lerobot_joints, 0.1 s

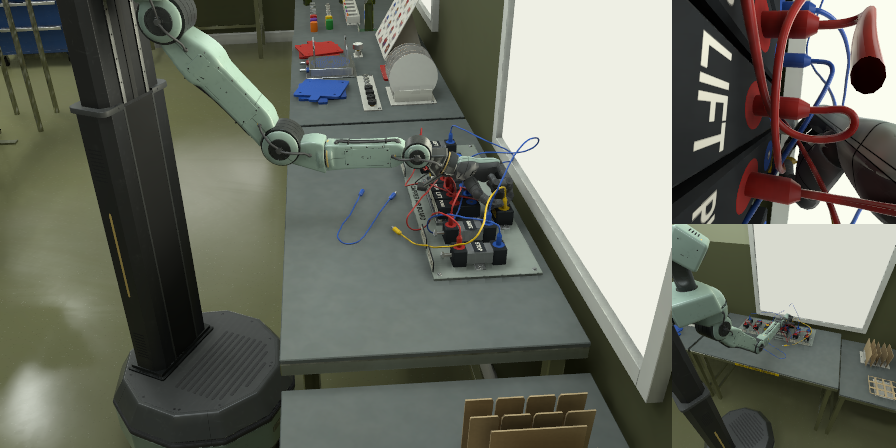R joints -18 33 60 -3 -24 -59, 869 222 62, 77 -33 -55, 47 88 13, 0, tips 18 44 128, 24 67 133, 8 54 76, -13 52 67. Torso joints 635. Base. Camera 1142 -1300 906, -38 77 -51, 91 42 -4
{"j1.pos": -17.9, "j2.pos": 32.9, "j3.pos": 59.9, "j4.pos": -3.0, "j5.pos": -24.4, "j6.pos": -58.9, "grip.pos": 0, "thumb_x.pos": 18.0, "thumb_y.pos": 43.5, "thumb_z.pos": 128.0, "index_x.pos": 24.3, "index_y.pos": 66.8, "index_z.pos": 132.6, "middle_x.pos": 8.1, "middle_y.pos": 54.5, "middle_z.pos": 75.5, "ring_x.pos": -13.4, "ring_y.pos": 51.5, "ring_z.pos": 67.3, "t1.pos": 634.7, "forward.pos": 0.0, "left.pos": 0.0, "turn_left.pos": 0.0}

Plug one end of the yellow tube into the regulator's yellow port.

{"j1.pos": -18.2, "j2.pos": 33.2, "j3.pos": 59.9, "j4.pos": -4.2, "j5.pos": -25.9, "j6.pos": -58.7, "grip.pos": 0, "thumb_x.pos": 26.7, "thumb_y.pos": 70.4, "thumb_z.pos": 110.8, "index_x.pos": 31.4, "index_y.pos": 38.5, "index_z.pos": 110.8, "middle_x.pos": 8.2, "middle_y.pos": 54.5, "middle_z.pos": 75.5, "ring_x.pos": -13.4, "ring_y.pos": 51.6, "ring_z.pos": 67.2, "t1.pos": 634.1, "forward.pos": 0.0, "left.pos": 0.0, "turn_left.pos": 0.0}
